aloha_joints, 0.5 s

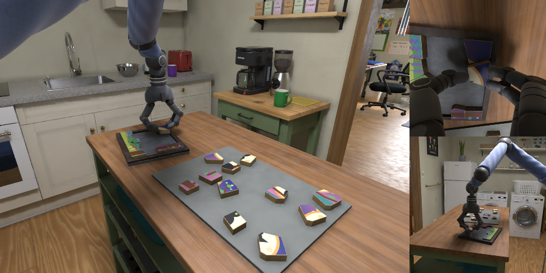R joints 125 -9 -126 90 -49 32 -157, 732 233 42, 3 0 -100, 97 -22 3, 33, tips 0 -28 158, 15 28 160, -15 27 160. Torso joints 580. Base. Camera 259 -584 403, 60 70 -39, 76 -65 0
[2.174, -0.149, -2.200, 1.570, -0.850, 0.564, -2.742, 0.22, 0.000, -0.028, 0.158, 0.015, 0.028, 0.160, -0.015, 0.027, 0.160, 0.580, 0.000, 0.000, 0.000]

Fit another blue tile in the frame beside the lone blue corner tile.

[2.157, -0.159, -2.209, 1.557, -0.845, 0.555, -2.744, 0.20, 0.000, -0.026, 0.158, 0.015, 0.026, 0.160, -0.015, 0.026, 0.160, 0.580, 0.000, 0.000, 0.000]
